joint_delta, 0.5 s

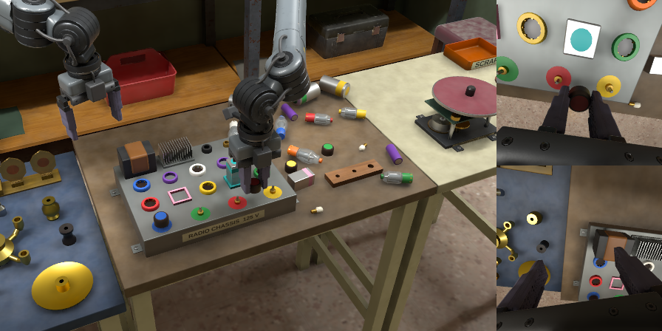R joints -34 30 -33 124 -14 -80 40, 135 -150 199, 0 0 -100, -29 96 0, 94. L joints 6 16 -36 79 -48 -68 81, 343 121 101, 0 1 -100, 2 100 1, 29. Torso joints 723. Base. Camera 1128 -274 880, -69 34 -64, 42 91 2

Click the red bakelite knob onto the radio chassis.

R500500500500500501500500 L519481438472550512508471 B500500500
